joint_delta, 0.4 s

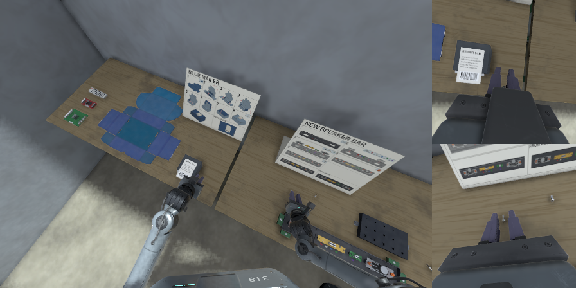R joints -27 48 -49 89 53 -24 -118, 246 -441 46, 70 -36 -61, -45 -89 0, 23. L joints -25 10 -23 118 -7 -57 -1, 352 69 173, 49 -31 -82, -53 -84 0, 16. Torso joints 638. Base. Head -4 68. Camera 217 -4 946, 38 -3 -93, -7 -100 0

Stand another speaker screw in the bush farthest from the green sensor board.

R510493501488491501503500 L500500501500499500500500 B500500500
